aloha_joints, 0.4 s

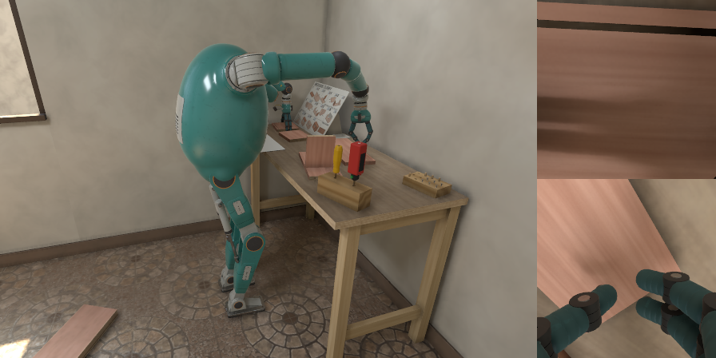R joints 101 25 -112 56 110 -63 86, 588 -97 860, 9 -10 -99, 76 -64 13, 13, tips 0 -16 145, 12 15 146, -12 14 146. L joints 56 72 -73 59 -82 64 80, 460 547 771, -1 0 -100, 13 99 0, 126, tips 0 89 137, 12 -86 139, -12 -86 139. Torso joints 486. Base. Camera -294 -1368 1325, 29 87 -41, 95 -32 1
[0.986, 1.254, -1.277, 1.038, -1.435, 1.116, 1.401, 1.00, 0.000, 0.089, 0.137, 0.012, -0.086, 0.139, -0.012, -0.086, 0.139, 1.761, 0.441, -1.948, 0.974, 1.919, -1.101, 1.507, 0.11, 0.000, -0.016, 0.145, 0.012, 0.015, 0.146, -0.012, 0.014, 0.146, 0.486, 0.000, 0.000, 0.000]

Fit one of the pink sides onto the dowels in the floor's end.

[0.981, 1.258, -1.278, 1.048, -1.445, 1.109, 1.359, 1.00, 0.000, 0.077, 0.143, 0.012, -0.077, 0.143, -0.012, -0.076, 0.144, 1.762, 0.442, -1.948, 0.975, 1.919, -1.101, 1.508, 0.11, 0.000, -0.016, 0.145, 0.012, 0.015, 0.146, -0.012, 0.014, 0.146, 0.486, 0.000, 0.000, 0.000]
